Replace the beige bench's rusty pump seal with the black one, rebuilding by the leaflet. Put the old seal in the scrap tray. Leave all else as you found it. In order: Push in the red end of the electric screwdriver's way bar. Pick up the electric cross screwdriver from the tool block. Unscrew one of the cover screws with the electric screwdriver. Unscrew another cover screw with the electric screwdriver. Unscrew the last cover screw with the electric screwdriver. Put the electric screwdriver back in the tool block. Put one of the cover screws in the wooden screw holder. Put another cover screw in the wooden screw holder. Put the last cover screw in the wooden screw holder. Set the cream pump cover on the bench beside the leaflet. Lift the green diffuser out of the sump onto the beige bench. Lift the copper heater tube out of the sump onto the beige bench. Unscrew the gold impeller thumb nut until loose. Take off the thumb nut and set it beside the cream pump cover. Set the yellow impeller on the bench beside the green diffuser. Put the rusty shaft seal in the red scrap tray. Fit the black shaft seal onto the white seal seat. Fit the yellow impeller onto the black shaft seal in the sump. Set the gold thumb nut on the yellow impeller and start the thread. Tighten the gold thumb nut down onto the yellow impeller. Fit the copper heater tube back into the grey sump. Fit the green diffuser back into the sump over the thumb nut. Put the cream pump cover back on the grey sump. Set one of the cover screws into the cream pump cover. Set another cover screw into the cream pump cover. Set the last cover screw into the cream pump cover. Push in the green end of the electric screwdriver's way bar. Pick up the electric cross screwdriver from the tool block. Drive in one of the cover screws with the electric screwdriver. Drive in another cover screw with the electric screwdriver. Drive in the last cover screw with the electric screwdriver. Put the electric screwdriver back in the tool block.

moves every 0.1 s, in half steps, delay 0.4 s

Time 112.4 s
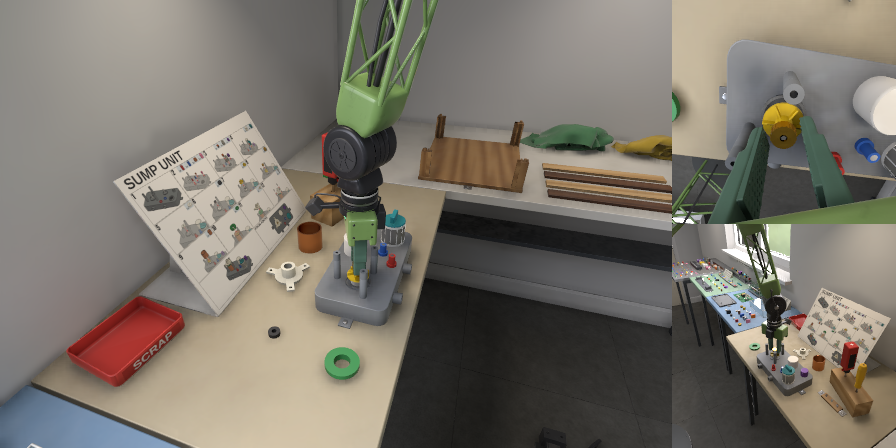C532 R509619398500600500500500600032e541447372

R500500500500578500500
R500500500500578500500
R500500500500580500500
R500500500500580500500
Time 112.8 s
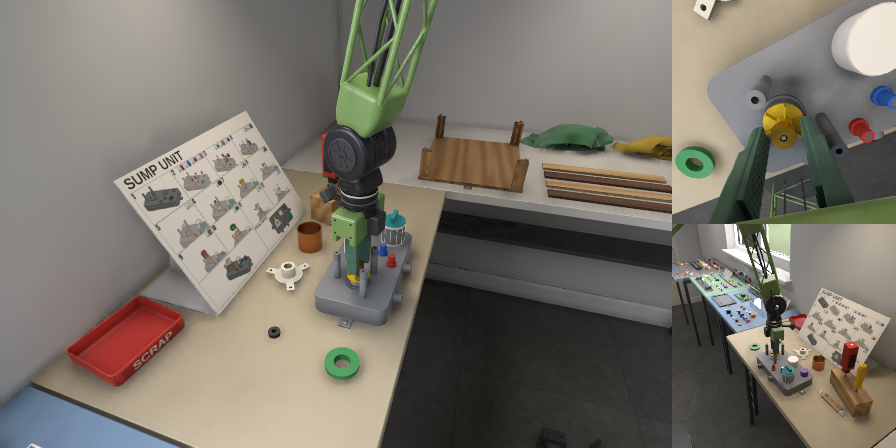C532 R509619398500600500558500582032e541447372

R500500500500578500500
R500500500500578500500
R500500500500578500500
R500500500500578500500
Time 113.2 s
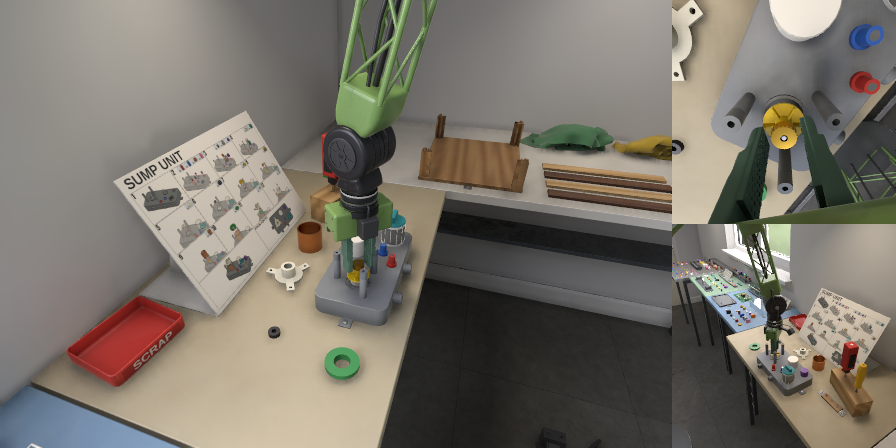C532 R509619398500600500594500533032e541447372

R500500500500578500500
R500500500500580500500
R500500500500580500500
R500500500502578501500
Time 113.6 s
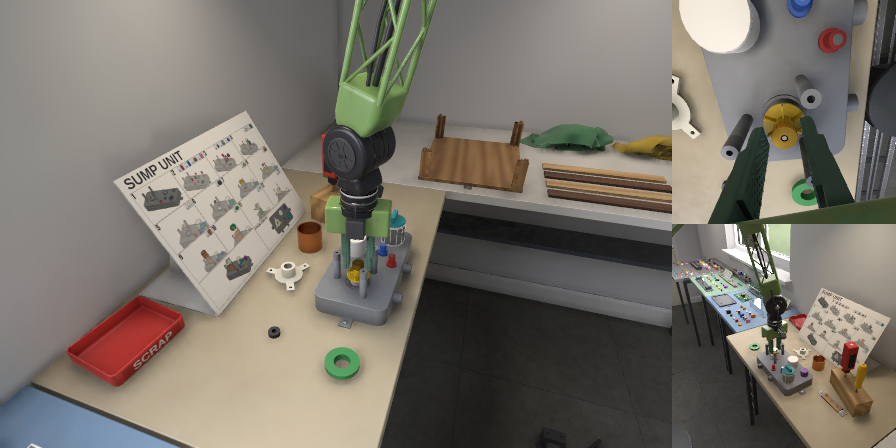C532 R509619398500600500597500474032e541447372

R500500500502578501500
R501500498500578500500
R500500500500578500500
R500500500500576500500
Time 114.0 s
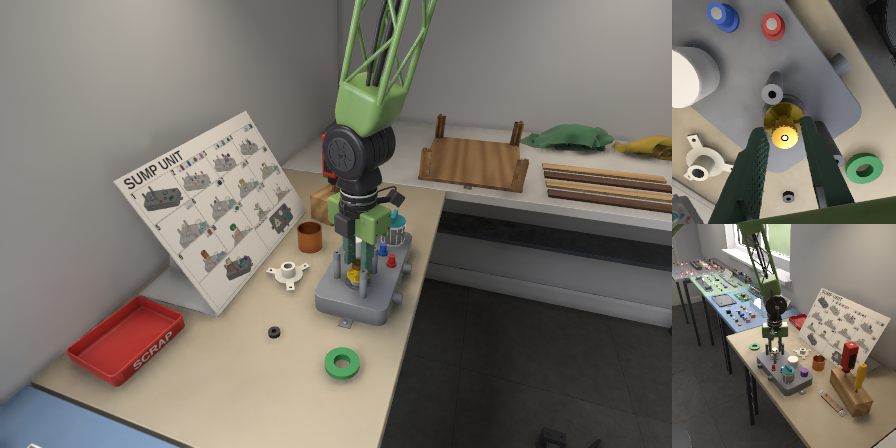C532 R509619398500600500564500423032e541447372

R500500500500568500500
R500500500500554500500
R500500500500530500500
R500500500500508500480
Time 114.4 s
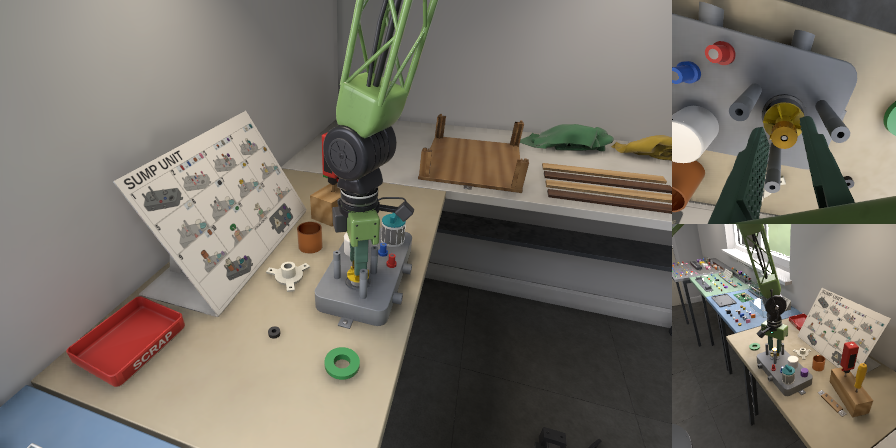C532 R509619398500600500509500400032e541447372

hold
hold
hold
hold
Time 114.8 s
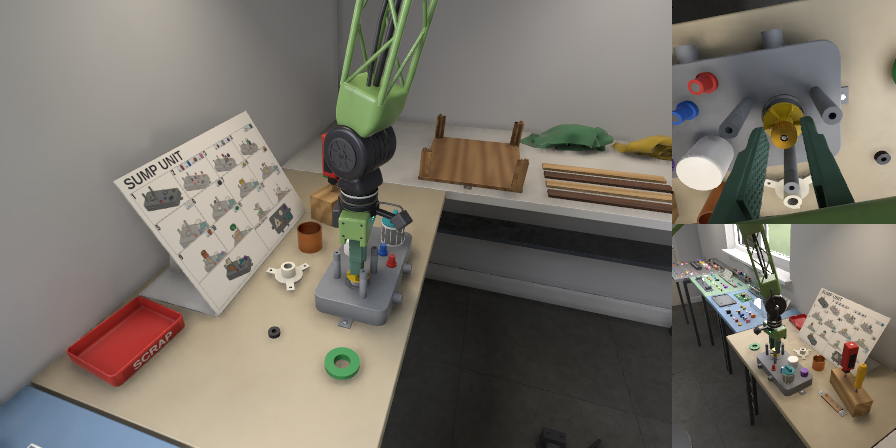C532 R509619398500600500476500403032e541447372

hold
R500500500500496500500
R500500500500476500500
R500500500500454500500
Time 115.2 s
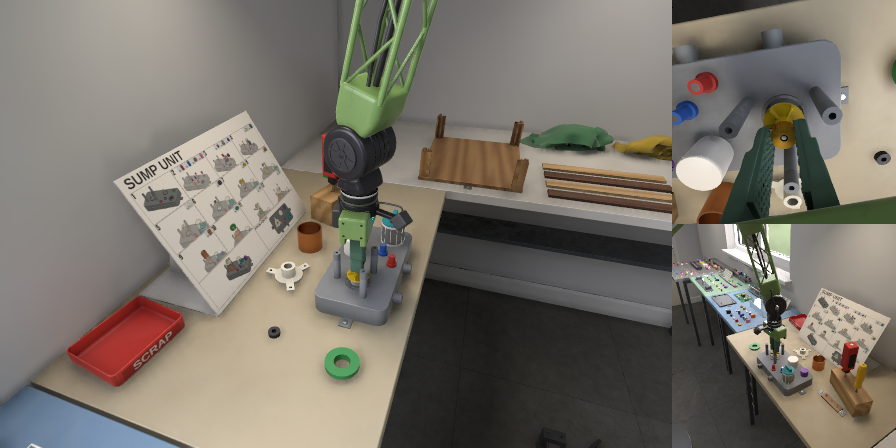C532 R509619398500600500476500403021e541447372

R500500500500436500500
R500500500500426500500
R500500500500422500500
R500500500500422500500
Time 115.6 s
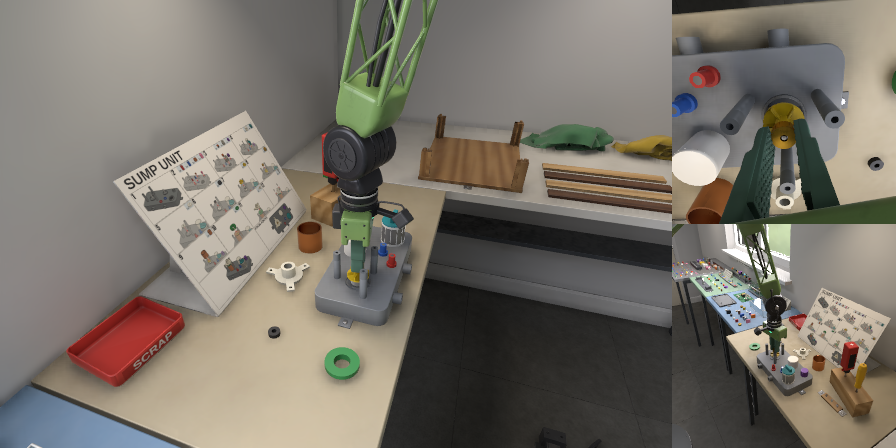C532 R509619398500600500489500401021e541447372

R500500500500422500500
R500500500500420500500
R500500500500420500500
R500500500500422500500
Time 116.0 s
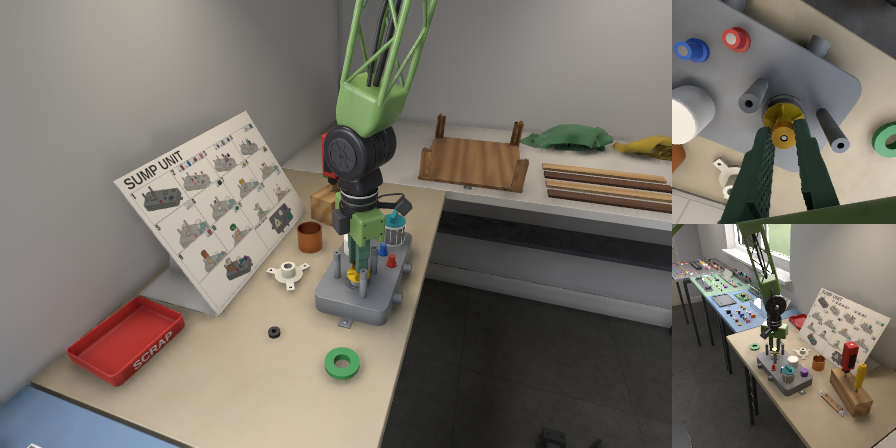C532 R509619398500600500545500410021e541447372

R500500500500422500500
R500500500500422500500
R500500500500422500500
R500500500500420500500
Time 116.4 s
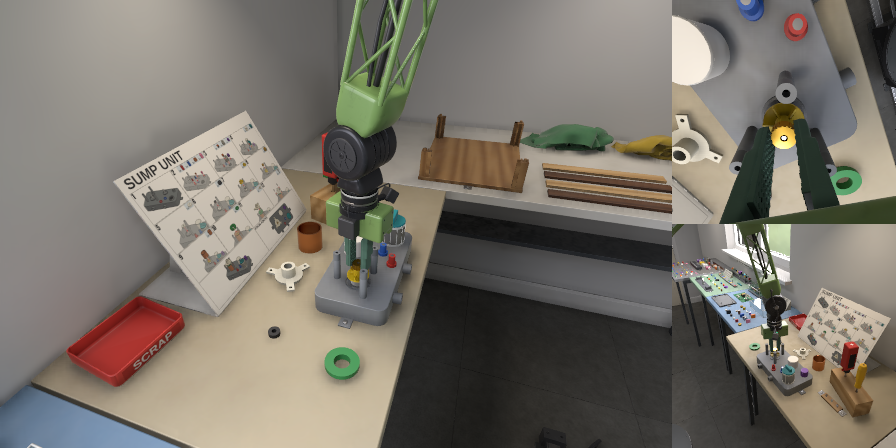C532 R509619398500600500588500452021e541447372

R500500500500420500500
R500500500500422500500
R500500500500422500500
R500500500500422500500
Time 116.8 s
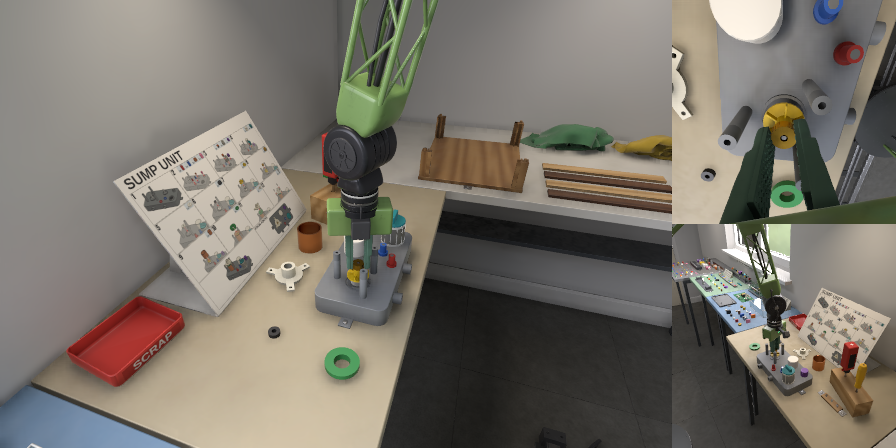C532 R509619398500600500599500511021e541447372

R500500500500422500500
R500500500500420500500
R500500500500420500500
R500500500500422500500
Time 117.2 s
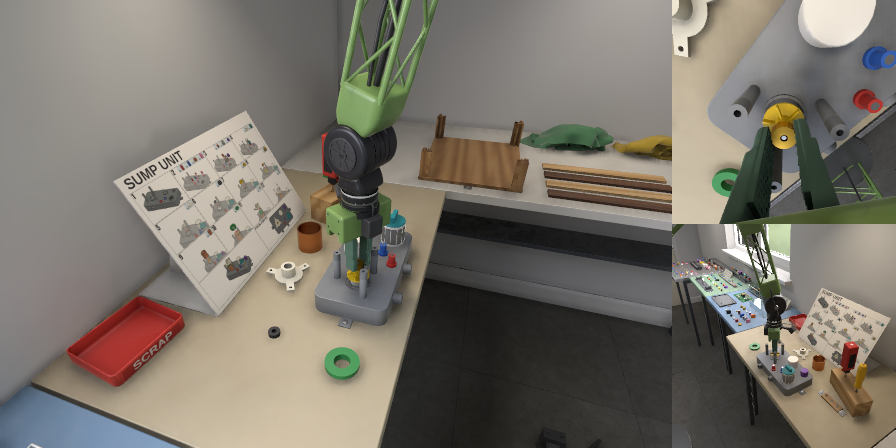C532 R509619398500600500575500566021e541447372

R500500500500422500500
R500500500500420500500
R500500500500420500500
R500500500500422500500
